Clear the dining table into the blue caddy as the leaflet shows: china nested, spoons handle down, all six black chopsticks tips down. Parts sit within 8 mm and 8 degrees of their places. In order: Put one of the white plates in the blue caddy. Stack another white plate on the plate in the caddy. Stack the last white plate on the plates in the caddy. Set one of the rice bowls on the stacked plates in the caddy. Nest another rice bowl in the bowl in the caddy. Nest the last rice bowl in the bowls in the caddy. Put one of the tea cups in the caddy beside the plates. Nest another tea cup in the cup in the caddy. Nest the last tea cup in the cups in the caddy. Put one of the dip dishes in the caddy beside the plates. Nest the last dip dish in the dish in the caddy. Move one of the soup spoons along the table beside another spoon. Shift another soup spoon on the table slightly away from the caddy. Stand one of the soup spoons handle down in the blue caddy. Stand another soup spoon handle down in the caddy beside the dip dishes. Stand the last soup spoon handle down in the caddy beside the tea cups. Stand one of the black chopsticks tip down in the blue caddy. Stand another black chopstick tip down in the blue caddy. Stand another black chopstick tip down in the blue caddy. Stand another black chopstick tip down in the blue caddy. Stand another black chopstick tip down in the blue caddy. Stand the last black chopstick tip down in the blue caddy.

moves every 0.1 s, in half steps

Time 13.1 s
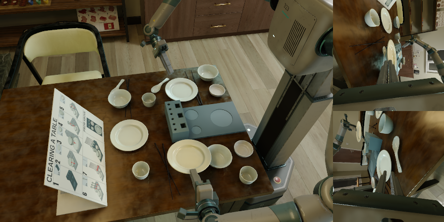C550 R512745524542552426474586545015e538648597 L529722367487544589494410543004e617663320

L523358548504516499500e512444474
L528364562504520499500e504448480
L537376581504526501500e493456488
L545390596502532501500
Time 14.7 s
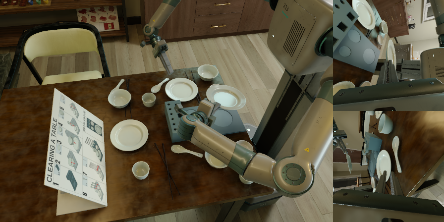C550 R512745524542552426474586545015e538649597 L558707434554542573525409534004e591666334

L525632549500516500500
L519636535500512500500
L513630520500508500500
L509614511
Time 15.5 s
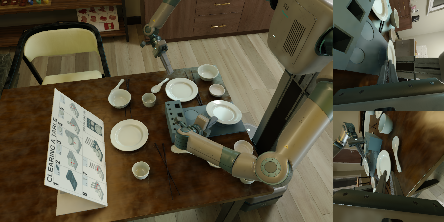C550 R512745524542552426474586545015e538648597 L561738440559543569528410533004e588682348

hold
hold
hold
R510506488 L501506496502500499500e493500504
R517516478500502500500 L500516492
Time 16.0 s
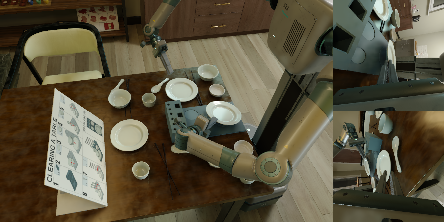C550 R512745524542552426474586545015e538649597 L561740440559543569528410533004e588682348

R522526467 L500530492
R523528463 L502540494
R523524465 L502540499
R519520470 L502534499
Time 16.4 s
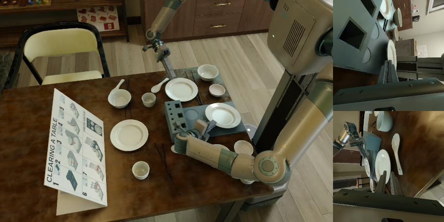C550 R515749520542551425475586545015e538651596 L561744439559542569527409532004e588685350

R514512481 L502524499500500500500
hold
R504500495
R502498499500500500485 L504502501497500503510
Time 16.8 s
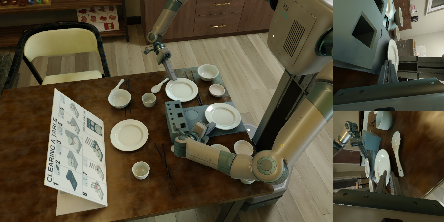C550 R517752517542551425475586545015e538653595 L561748439559540570526408530004e588686352

R502498499 L504502501497500503508
hold
hold
R502496499 L499496496
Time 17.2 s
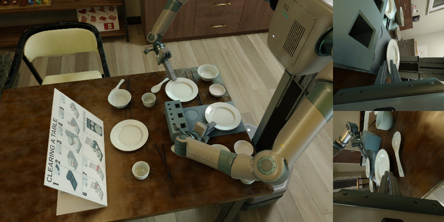C550 R517751517542551425475586544006e538653595 L561748440559542569527409532012e588686351

R502480499498500499500 L490488485
R503458497495500496500e497484503 L479474473
R510438488490496493500e495476503 L471446464500498500500
R520426475488492492500 L465418463498496499500
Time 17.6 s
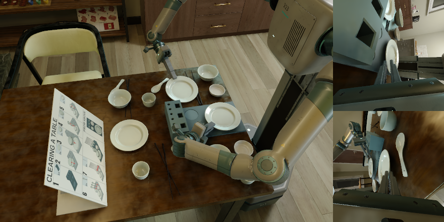C550 R517747516543547423477588541004e538651596 L558745437559542569527409532012e587684350

R540436449490486493500 L454404464498486499500
R558448421493478496500 L441404466498474499500e508450452
R574466403497474497500 L432426468498462499500e518458453
R583474393498470499500 L427450471498454499500
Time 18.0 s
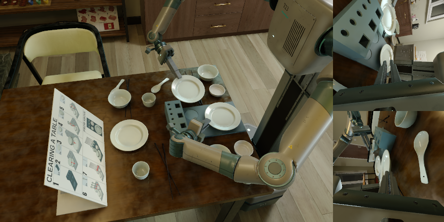C550 R524739506552543427475590536004e535648594 L550731431550543575523410536012e588676343

R586480390498470499500 L425474472498450499500
R586482390496470499500 L424486476498450501500
R586484390499470498500e449506417 L424494476498450501500
R586484390499470498500 L422498475496448501503
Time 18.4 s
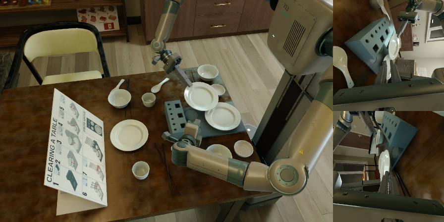C550 R536736491562543435470590531004e529648584 L539728427532544584514410542012e593674337

R586484392498468499500 L422498473496448499500
R583484393498470499500 L423498471496448499500e530494477
R576488403498472499500 L422498473498448501500e527494479
R566492417499476498500 L423500471498448501500e526494481
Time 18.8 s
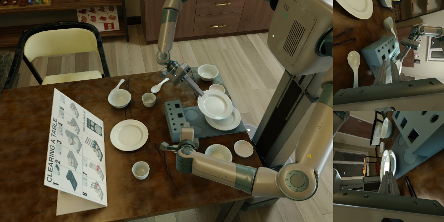C550 R551734472573543448465590525004e521649568 L525728423504546589499411546015e598673333

R551502440499482498500 L423500471496448501500
R535508460 L423500471496448501500
R519508478498494499500 L423498471496448501500
R509504490 L423496471496448501500
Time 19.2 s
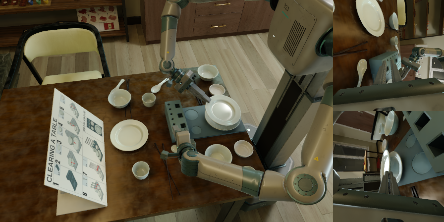C550 R557735464578543454464590522004e518651559 L512728418480548585486412546015e602672330

R505500497 L422496469496446501500
R502498501499500498500 L422498467498448501500e499482489
R502498501 L422500467498448501500e490476493
L424508467496448501500
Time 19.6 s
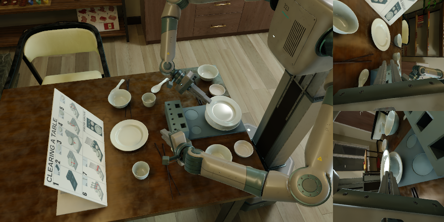C550 R558736463578543454463590522004e518652558 L500729413457550575473413542015e603670328

L422524469496448501500
L424544476496452501500
L435564487498462501500
L449574498498474501500
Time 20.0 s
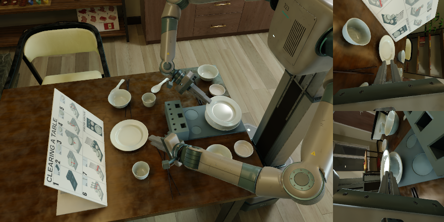C550 R558736463578542454464591522004e518652558 L489733408440551562464414536015e597666330

L466570503
L480554505500492500500
L493532504
L498516501
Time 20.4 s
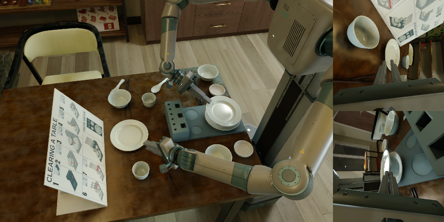C550 R557736463578542454464591522004e518652558 L483744408435551557461414533015e595672335

hold
hold
hold
hold
hold
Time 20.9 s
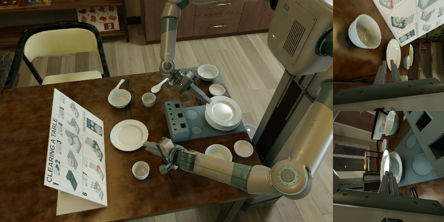C550 R557736463578542454464591522004e518652558 L482746409435551556461414533015e595673336

L504496501
R501502502 L498500506
R499510504 L489508516
R499522504 L478518525
R499534504 L472524531
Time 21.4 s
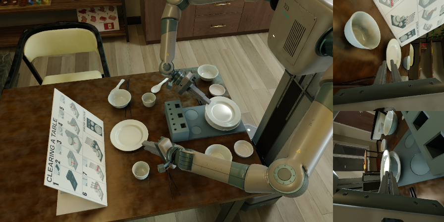C550 R557738463578543454464591522004e519653557 L480747411435551556461414533015e593675338

R501538502 L471526529498498499500
R502534501 L476522526
R502522501 L482514520
R502512501 L491508510
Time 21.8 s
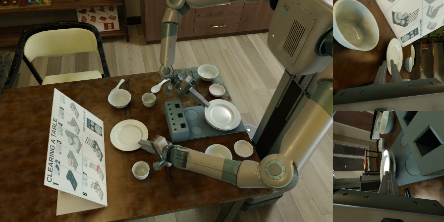C550 R557743464578542454464591521004e520657556 L476751414435552556460414533015e590678343

L498502506499500502500
hold
R502500499501500502510 L502498501500500500485
R502500501501500502507 L502496501500500500500
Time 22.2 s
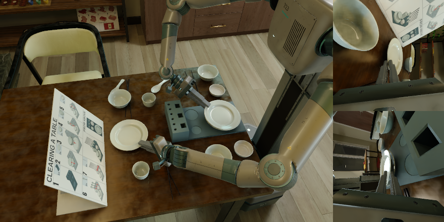C550 R557744464578542454464591522013e520658556 L476751415435551556461414533006e589679344

R502500501
hold
R502498501504500507500 L502488501502500501500
R504496501511500520500e481450488 L502466501503500505500
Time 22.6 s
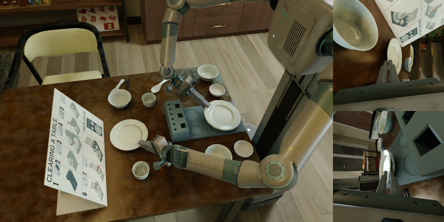C550 R557744464577544454462590523011e520657556 L475750415434550556462413532006e590681345

R504496501518500530500e473424484 L502456501505500506500
R504496501524500538503e471410479 L504466499
R504496501525500543506e472412467 L513460504503506503500
R502494501527500543500e472406452 L530432511506516508500
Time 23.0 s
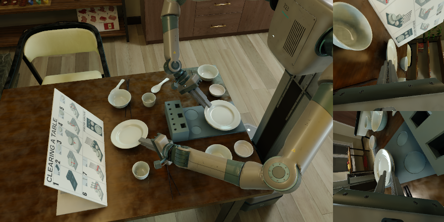C550 R557744464566565461445576533017e515645553 L477745415434547558464412531004e592679342

R500494500525500543504e474404445 L552410521510528509500
R496492501522500538500e478406433 L573408528508538509500
R493492504516500530503e486430448 L590420535507546506500
R486490511e494458477 L598434537505550506500
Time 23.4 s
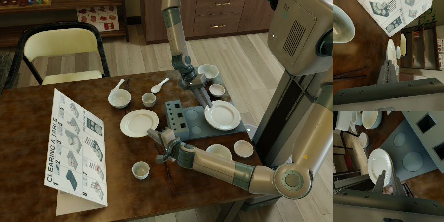C550 R556743464551580470431560541024e512630544 L488732419446544572474410535003e598679337

R478484517e503490520 L601444538503552503500
R472474523501498504500e508504550 L601452540503552503500
R471464535498492506500e514510573 L601456538502552501500
R477460552493482508500e522518596 L604464536502554501500
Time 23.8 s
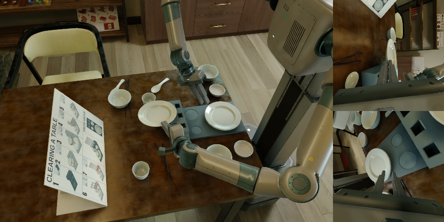C550 R553740467549582471429557541024e512628549 L501726424466543583483410540003e601678335

R487464565488472513500e527516601 L605468535502554501500
R502474571485464516500e531524601 L605476535502554501500
R512484574482458518515e533528589 L605482535504552501500
R516490573482456518500e531518580 L605490533502552501500
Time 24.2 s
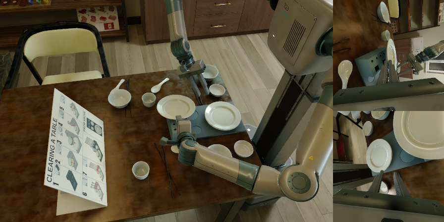C550 R552735478548584473418553520039e517630565 L520722430494543590497410543003e600677335

R519492572482456518517e529508571 L606494531502552501500
R519492572482456518500e527494564 L604500528502554501500
R521492571482458518516e532500568 L605506526502554499500
R521492573482458518500e541512574 L605514526502554499500
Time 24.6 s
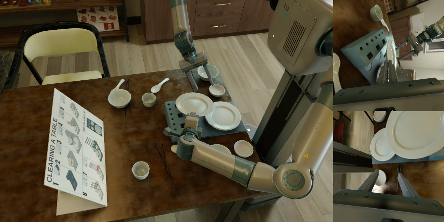C550 R554735488545586476411546497071e522631577 L534723434517543588508410543003e597677337

R521492573482456518516e544512577 L603518526502552499500
R521492573482456518500e544506571 L603524526502552501500
R521492571482456518516e543494569 L602530523502552501500
R521492571482456518500 L600538521502552499500
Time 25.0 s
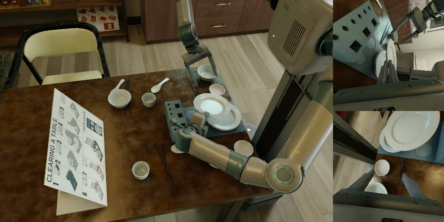C550 R557733501542588477411534469103e529632589 L552727439545543578522410538003e593679341

R519490570482456518516e553500569 L585538516502544499500
R519490570482456518500e561506576 L563538512502532499500
R521490571482458518509e567508576 L540530507500520500500
R521492571482458518500e567498571
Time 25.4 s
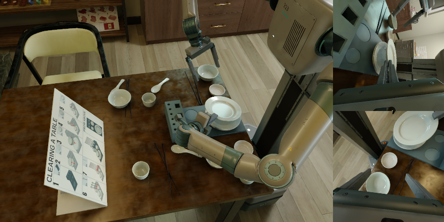C550 R559732511539589478418523448128e538632601 L561733440557543570527410533003e590682346

R520492568482458518500
R520492568482456518500 L504500499502502499500
R518498566482458518500
R519510562485460516500e571508556
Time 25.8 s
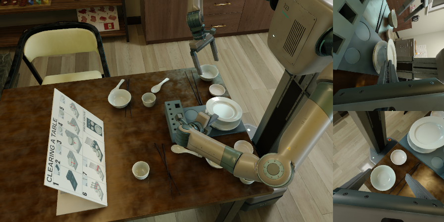C550 R562731524535591477433507426128e550631612 L562734441559543569528410532003e589683347

R515522548488468513500e553516538
R511530532
R506528516496490505500
hold
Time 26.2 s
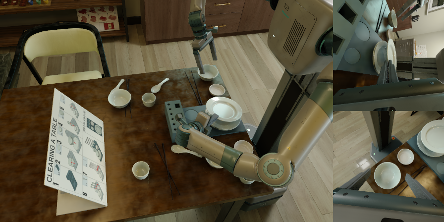C550 R564736529533591476442500419128e557633618 L562734441559543569528410532003e589683347

R502508501
hold
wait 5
R503498497 L502498499
hold
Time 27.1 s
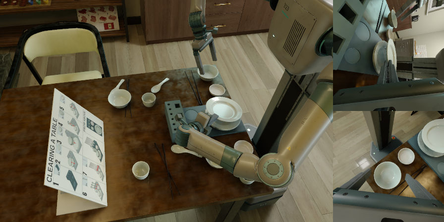C550 R564737529533591476442500419128e557633618 L562734441559543569528410532003e589683347

hold
hold
R502512499 L503508497
R502524501 L504520495502498499500
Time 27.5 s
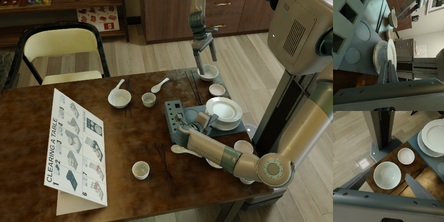C550 R564738529533591476442500419128e556634617 L562735441559543569528410532003e589683347

R502536501 L504532495
R502540501 L501538496
R502538499 L502536499
R502530499 L502530499e494508513
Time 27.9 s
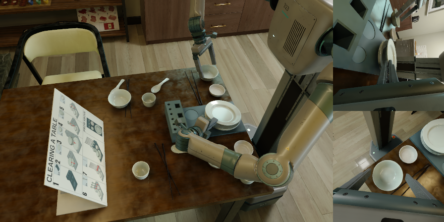C550 R564744529533591476442500419128e555636616 L562741440559542569527409532003e590686349

R502520499500500500500
hold
hold
R502498499500500500474 L502502499498500501510
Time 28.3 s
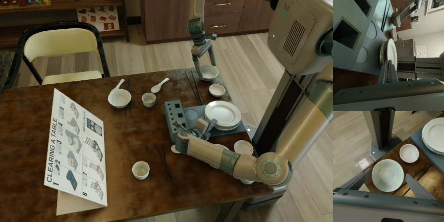C550 R564746529533591476442500419128e554638615 L562742440559541570527409531003e590686350

L502500499498500501507
hold
R502498501 L502498501
R502494501 L502498501497500503500
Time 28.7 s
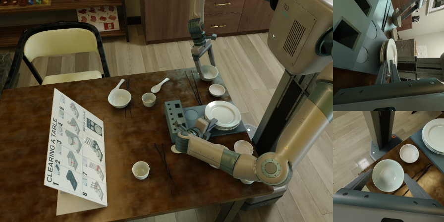C550 R564746529533591476442500419115e554638615 L562743440559542569527409532011e590686349

R502476499 L504498501488500511500
R503454497 L504498501477500520500
R506434481 L504496501469500526500
R507426460 L504496499464500531506
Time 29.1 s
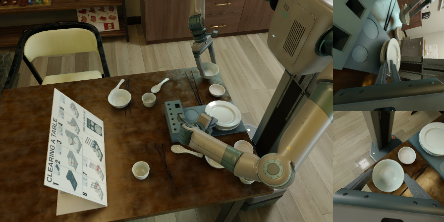C550 R564739528533591476442500419115e555636616 L562743440554556563536417543011e590682347

R512438424e444492457 L502496499463500533500
R515458392e408508421 L499496498463500533506
R518476368e384520389 L497496495466500532500
R520486354 L494494492471500527503
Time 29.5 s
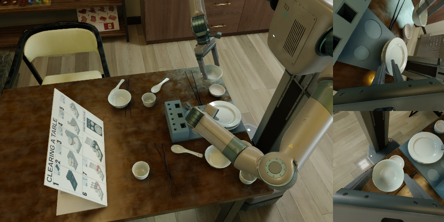C550 R566733511533591477442501419115e544636607 L562742440542576549549435558024e587676343

R523490348 L491492487480500519500
R524490347 L489488482
R524490347e407538340 L484480475494500505500
R522490346e418534337 L481470465495500503500
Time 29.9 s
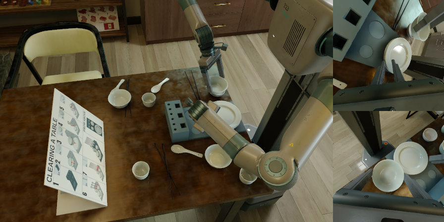C550 R569732490533591477442501419115e527642583 L560741438537582544553443562024e586672341

R521490348e431530336 L481462444490498507500
R521492350e443526338 L486458421481496515500
R522494361 L494464407473496521500
R519496376 L504474399467494526531
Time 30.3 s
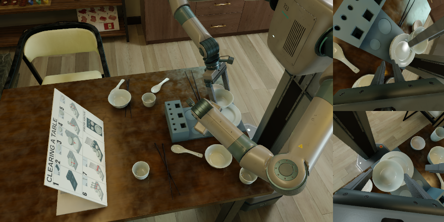C550 R572731467534591477442501419115e517647557 L557735427531588537555452568024e588664335

R515504406 L511482397464494529500
R510510438 L513484398462494529540
R507510469 L513484398462494531538
R504506487 L510486401462494529540e538460461
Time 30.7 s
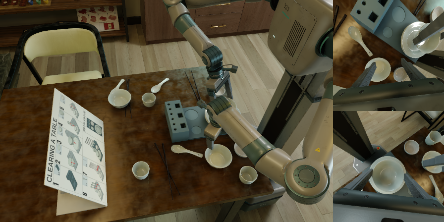C550 R574732454533591477442500419115e515650544 L559733408513598517559478578105e595657327

L512498408465494527535e539472467
L511510420470494523500e534484477
L508522444478496517500
L505528468487498509500
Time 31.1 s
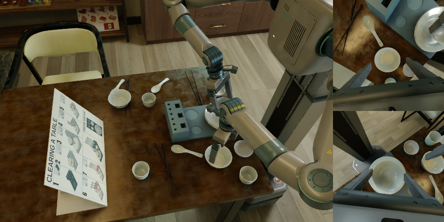C550 R574733453533591476442500419115e515651543 L560734397502600503558496581128e601654322

L504522487
hold
hold
hold
hold
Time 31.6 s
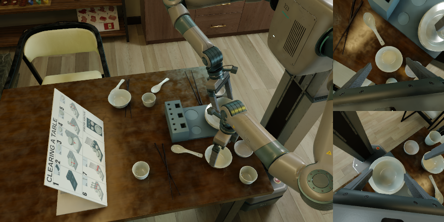C550 R574733453533591476442500419115e515651543 L561737395500600500558499581128e602655322

hold
hold
R501498504 L501498504
hold
L501498504
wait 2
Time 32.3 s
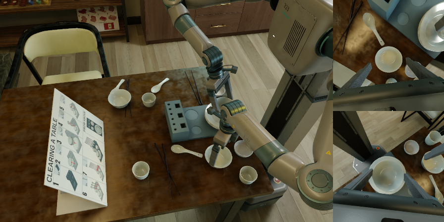C550 R574733454533591476442500419115e515651544 L561737395500600500558499581128e602655323

R501498502
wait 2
R501508502 L501510502
R503516503 L501524504
R503522503 L501536504
R501524502 L501540504
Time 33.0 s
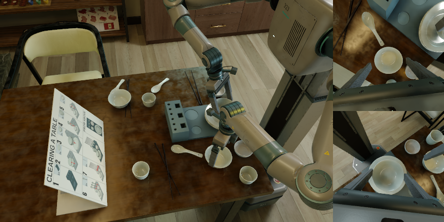C550 R574735454533591476442500419115e516652544 L561740396501600501558499581128e602657323

R501522502 L501538502
R501520502 L501530502499500502500
R501514502 L501518502
hold
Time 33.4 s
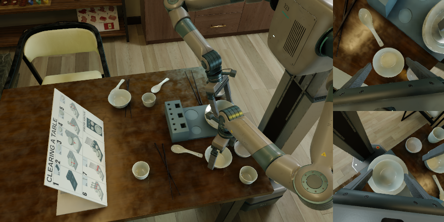C550 R574738454533591476442500419115e516655544 L561745396500600500558500581128e602660324

L502502501
R502500501500500500512 L502500501500500500474
hold
hold
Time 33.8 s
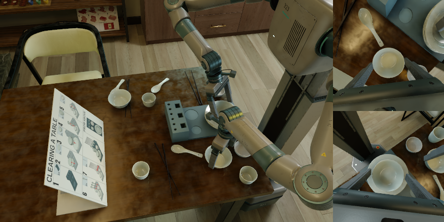C550 R574739454533591476442500419127e516655544 L560746396500600500558500581115e603660324

R501498502
R501496502 L501496502
R501478502 L501478502
R495458503499498502500e490464499 L503456505
R477434508501496504500 L506426516500504500500
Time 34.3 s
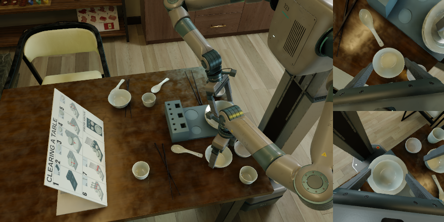C550 R574736454533591476442500419127e516653544 L561744396500600500558500581115e602659324

R452422513502494507500 L508408536500508500500
R419432520505492512500 L516410567498514499500
R388454526506488514500 L521422598498520499500e413488550
R368476530508484517500 L529438623498526499500e394502571
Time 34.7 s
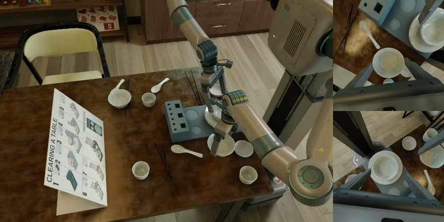C550 R565727456530593479445499417127e513641547 L562732402500600500562500579115e595655327

R357490533507484519500 L532450634500530500500e384504589
R355496533506482521500 L534460641500532500500e382514605
R353498532508482521500 L536466642500532500500
R353498532508484521500 L535476644501532498500
